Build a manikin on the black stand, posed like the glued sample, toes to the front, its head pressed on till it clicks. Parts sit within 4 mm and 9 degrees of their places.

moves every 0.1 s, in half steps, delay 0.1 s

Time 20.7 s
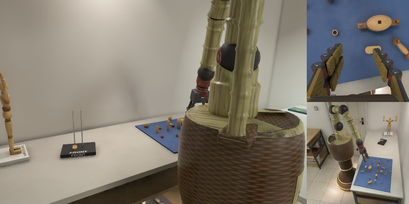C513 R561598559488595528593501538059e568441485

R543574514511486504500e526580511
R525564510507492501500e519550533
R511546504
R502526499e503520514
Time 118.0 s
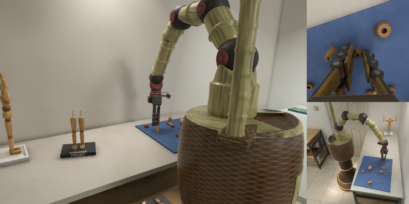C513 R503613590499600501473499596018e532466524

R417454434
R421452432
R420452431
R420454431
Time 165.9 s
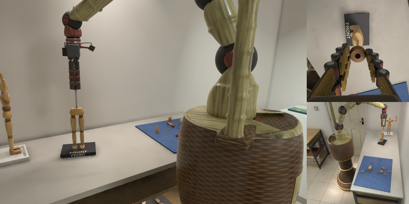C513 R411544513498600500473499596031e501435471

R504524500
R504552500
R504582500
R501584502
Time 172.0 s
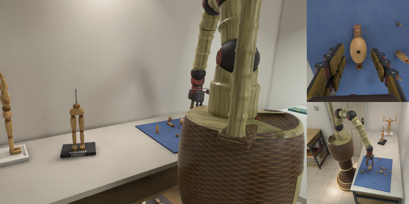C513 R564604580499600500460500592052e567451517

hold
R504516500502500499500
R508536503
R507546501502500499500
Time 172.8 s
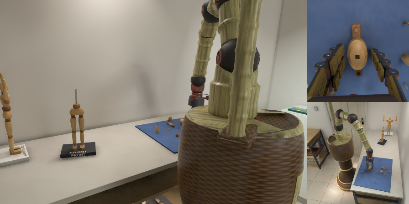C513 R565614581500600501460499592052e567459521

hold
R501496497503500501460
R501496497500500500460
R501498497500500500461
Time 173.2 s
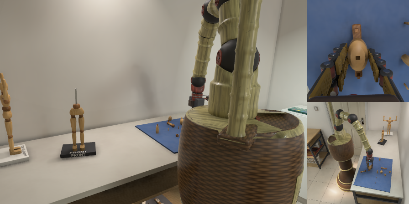C513 R565615581499600501460499592038e567459521

hold
hold
hold
hold
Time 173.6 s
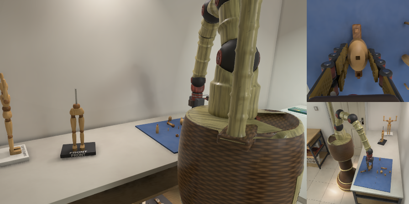C513 R565615581500600501460499592037e567459521

R487474491
R467452483e480470474
R439436473502502499500e464458464
R418440458e455460460
R406440456500502500500
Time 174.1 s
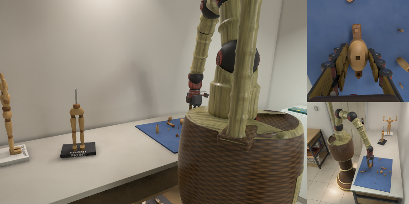C513 R559608578500600501460499592037e564453516

R404446457498502501500
R405446458
R405444458499504503500
R404444457
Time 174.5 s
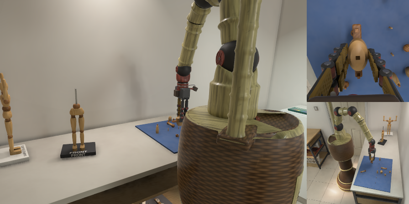C513 R540597570500600502462499592037e554444507

R404444457498502501500
R404444457498502501500
R403444459
R404444457499502503500
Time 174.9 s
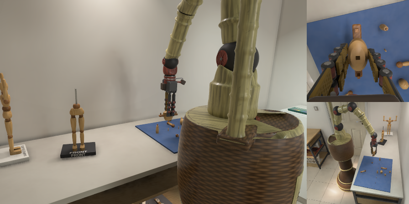C513 R521587561500600502464499593037e546437498

R404444457498502501500
R404444457498502501500
R402444458498502501500
R402442458499502503500
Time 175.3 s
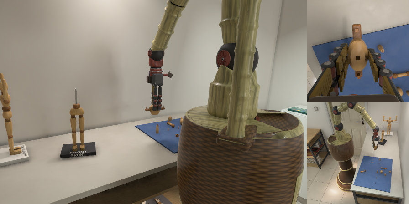C513 R502576552500600501465499594037e539431489

R404444457499502503500
R403444459499504503500
R403444459
R403444459498502501500
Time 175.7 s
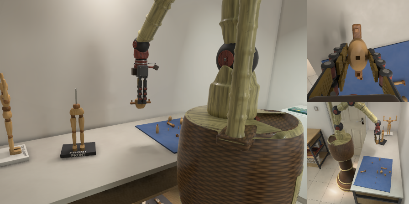C513 R480565543500600501467498595037e532427481

R402444458498502501500
R402444458
R404444457498502501500
R405444458501502502500
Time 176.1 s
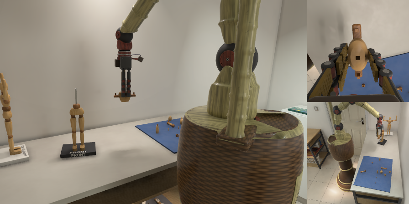C513 R463555535500600501468499595037e527426477

R405446458501504502500
R405446458
R405444458498502501500
R406444460498502501500
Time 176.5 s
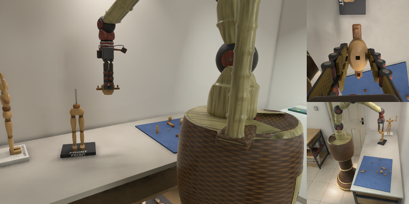C513 R443545527500600502470498595037e520425473

R406446460
R408446459499502503500
R413450461499502503500
R428462469
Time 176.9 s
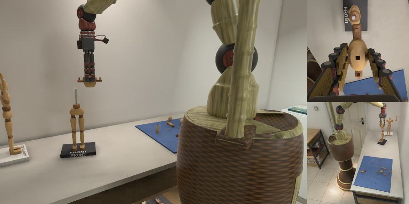C513 R421533517500600501472499596037e508428470

R449480479
R473494487
R491502496501502502500
hold
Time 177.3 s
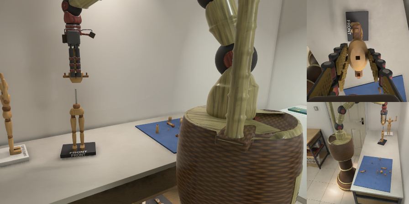C513 R412530513500600501472499596037e504430469

R503498501
R502496499
hold
hold
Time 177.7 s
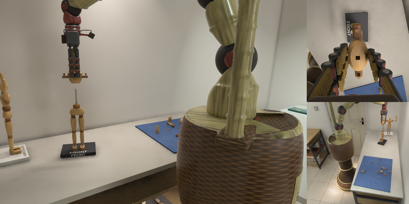C513 R411531513499600501473499596037e504431469

hold
R505496502
R509496504
hold
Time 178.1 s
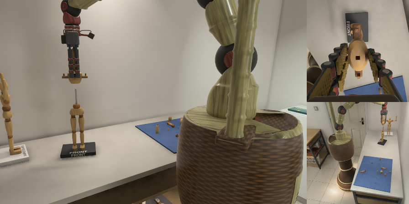C513 R411531513499600501473499596037e504431469

hold
hold
hold
R502504499498500501500
R500512500
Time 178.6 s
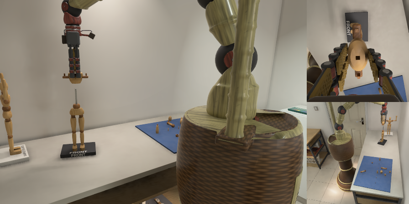C513 R411531513499600501473499596037e504431469

R500516500498500501500
R502514499
R504510500
R504508500
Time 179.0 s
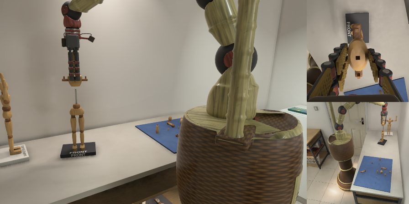C513 R411535513499600500473500596037e503432470

R503504501
R503504501
R503504501
R504504500
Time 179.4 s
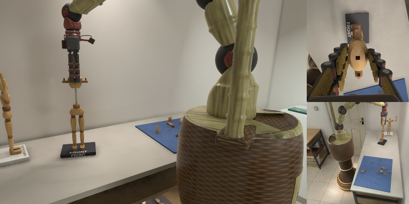C513 R411536513499600500473500596037e502433470

R504504500
R504504500
hold
hold
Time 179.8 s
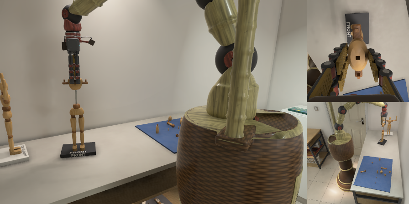C513 R411538513499600500473500596037e502433470

hold
R504518500
R504540500
R504564500
R501566502
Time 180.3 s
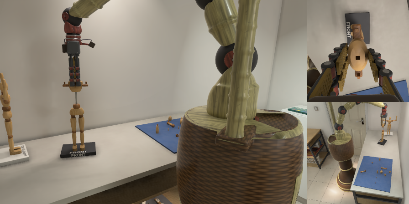C513 R411542513499600500473500596037e501435471

R503556501
R504536500501500502514
R506518499
R506510499
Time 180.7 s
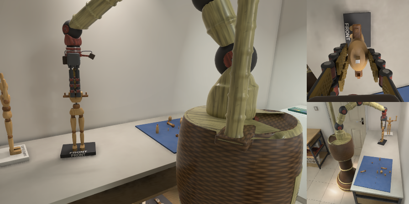C513 R411554513499600500473500596037e498439472

hold
R503500501
hold
hold
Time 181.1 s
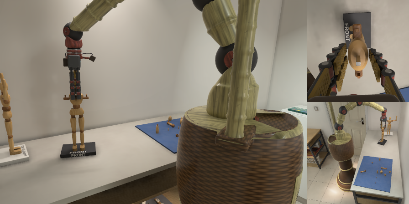C513 R411556513498600500473499596050e498440472

hold
hold
hold
R523480506
R547470512
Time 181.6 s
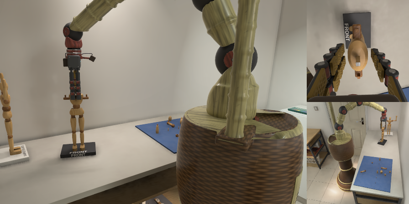C513 R412555513499600500473499596052e499439472

R579476523
R603498531
R608522537
R605536539499500498478
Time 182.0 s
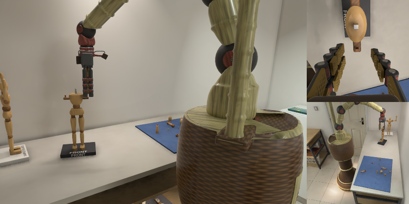C513 R427553518498600500473499596052e507433472

R600546542
R598546542
R600548542500500500500
R600546539
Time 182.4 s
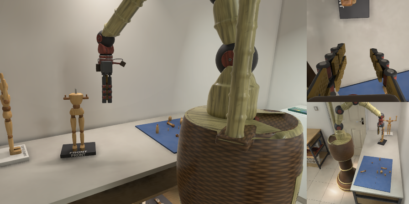C513 R446563527498600500473500596044e515431476

R602546538
R600546539
R599548540
R599550540
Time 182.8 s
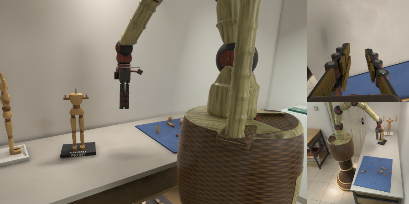C513 R466573535498600500473500596030e522432481

R599548540
R599548540
R599546540
R598548538
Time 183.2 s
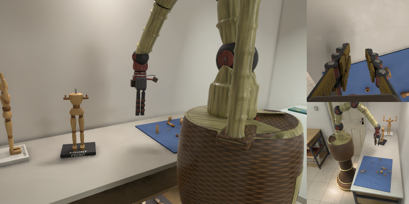C513 R488585545498600500473500596030e530435490

R598548538
R598548538
R598548538
R598546538
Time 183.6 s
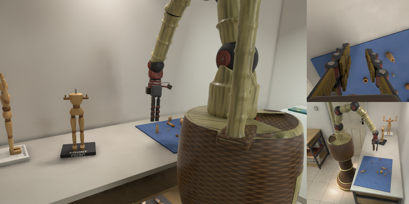C513 R507595553498600500473500596030e537441499

R598548538
R596548539
R593548538
R588546536
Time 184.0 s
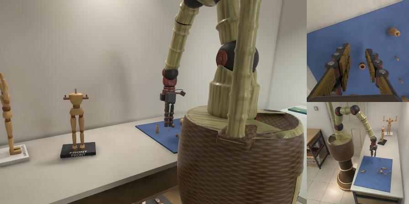C513 R524604560498600500473500596030e544446506

R570540527
R547534517
R524522508
R508512503
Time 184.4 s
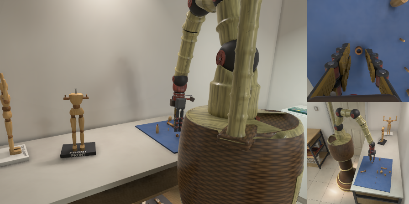C513 R537613566498600500473500596030e551453514

R502504499
hold
hold
hold
hold
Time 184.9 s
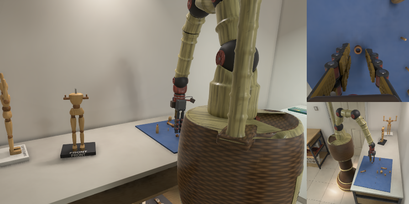C513 R538614566499600500473499596030e551454515

hold
R497496495
hold
hold
hold
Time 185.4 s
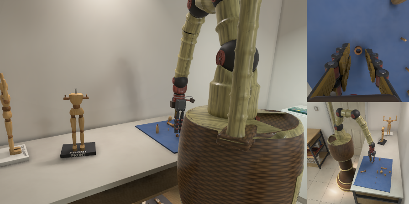C513 R537614566499600500473499596030e551454514

R504512498
R507526501
R506532499502500499500
R503522501502500499471
R501514497
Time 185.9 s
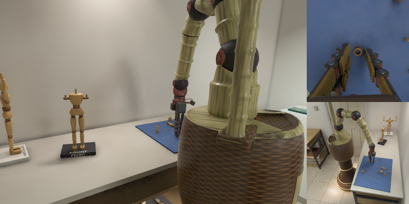C513 R538619566499600501473499596030e551458517

R501506497
R501502497
hold
hold
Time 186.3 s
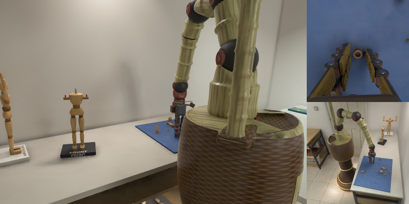C513 R538621566499600501473499596030e550460518

hold
hold
hold
hold
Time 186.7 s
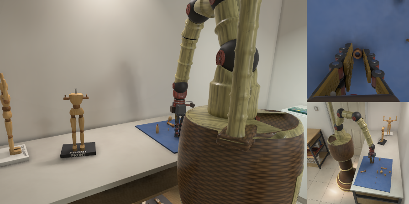C513 R538621566499600501473499596017e550460518

hold
hold
R487474491
R471450483
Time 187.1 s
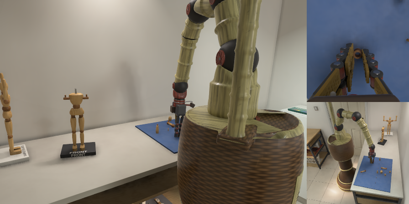C513 R538621566499600501473499596016e550460518

R444434474
R424434465
R411436462
R409436461
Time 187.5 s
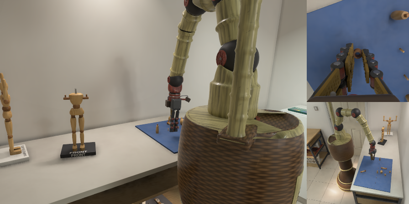C513 R528611562500600502473498596016e545451511

R409438463
R409438463
R410438460
R410436460
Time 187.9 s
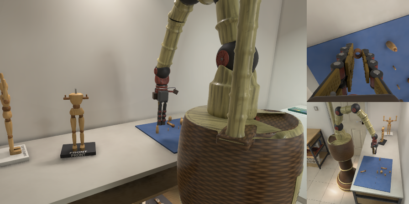C513 R508597554500600501473498596016e535441499

R409436461
R409436461
R409438461
R409436463
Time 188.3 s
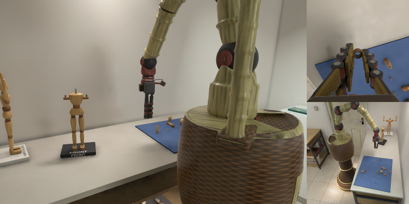C513 R490585546500600501473499596016e529435490

R409438461
R409438461
R409438461
R409436463
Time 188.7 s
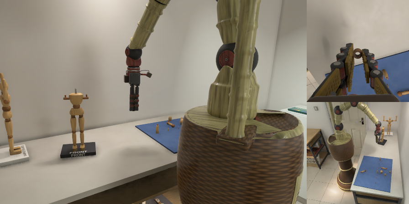C513 R473575539500600501473499596016e525431484

R409438463
R409438463
R409438463
R411436462
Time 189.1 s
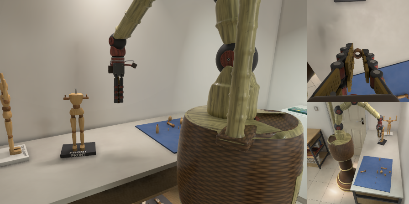C513 R455563531499600501473499596016e520429478

R412436464
R412438464
R410438465
R410438465500500500500
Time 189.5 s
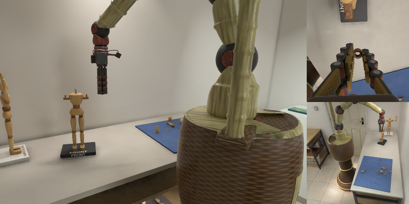C513 R437550524499600501473499596016e514428474

R412440464
R419444465
R434458471
R454474481
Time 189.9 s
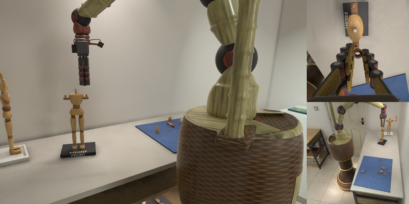C513 R419539516500600501473499596016e506430471

R475492490
R491502496
hold
hold
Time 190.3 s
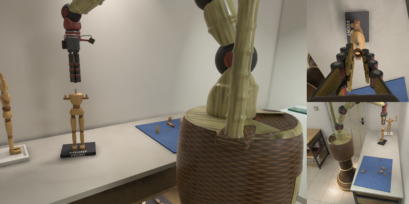C513 R411537513500600501473499596016e502432470

hold
hold
hold
hold
hold
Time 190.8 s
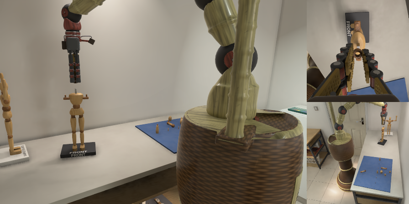C513 R411537513499600501473499596016e502432470

R506496504
hold
R506496504
hold
hold
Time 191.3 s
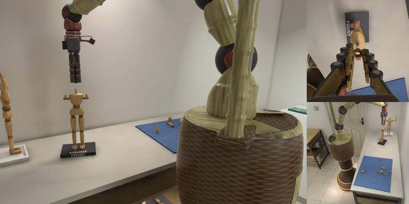C513 R412537513499600501473499596016e502432470

hold
R502506499496500504500
R500516500493500508500
R501520502
R504514503497500504500
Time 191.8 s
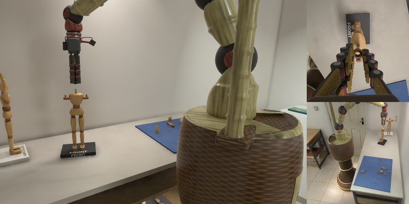C513 R411539513497600498473501596016e502432471

R504510500
R504508498
R504506498
R504504500
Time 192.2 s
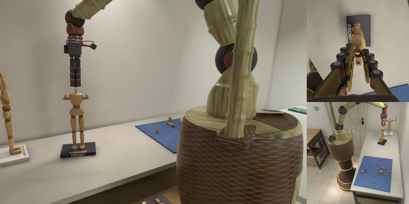C513 R411542513496600497473502596016e502433472

R504504503
R504504503
R503504501
R504504500
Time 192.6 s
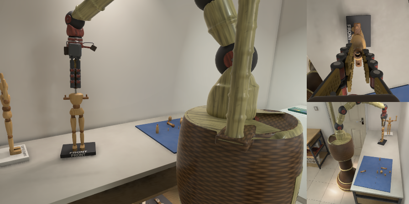C513 R411544514496600497473502596016e502434472

hold
hold
R503496501
hold
